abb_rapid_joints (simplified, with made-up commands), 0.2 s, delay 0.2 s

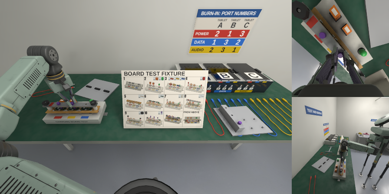R joints -79 100 80 75 83 101 131, 679 392 120, 2 2 -100, 78 -63 0, 14. Torso joints 618. Base. Head 0 41. Camera 239 0 535, 75 0 -66, 0 -100 0
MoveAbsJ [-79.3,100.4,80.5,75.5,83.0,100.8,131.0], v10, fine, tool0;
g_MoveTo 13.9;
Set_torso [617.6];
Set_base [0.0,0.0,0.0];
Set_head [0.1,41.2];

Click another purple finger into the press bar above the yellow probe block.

MoveAbsJ [-79.0,100.8,80.3,74.9,82.7,101.3,131.2], v20, fine, tool0;
g_MoveTo 24.1;
